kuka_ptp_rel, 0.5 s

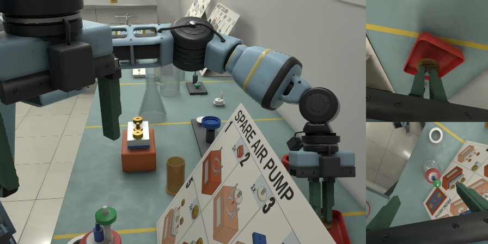R joints 133 -2 -74 72 -77 110 -101, 456 63 312, 0 0 -100, 0 100 0, 110. L joints -58 125 62 58 130 -57 -58, 634 467 49, 32 -35 -88, 74 67 0, 10. Torso joints 423. Base. Camera 738 -91 494, -56 69 -45, 77 64 2

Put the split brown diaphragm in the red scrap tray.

R: PTP_REL {A1 -0.17, A2 0.06, A3 -0.07, A4 0.10, A5 -0.03, A6 -0.09, A7 0.00}
L: PTP_REL {A1 -2.07, A2 1.22, A3 -1.90, A4 -1.58, A5 3.00, A6 2.38, A7 -2.57}
L: GRIP(0.4)
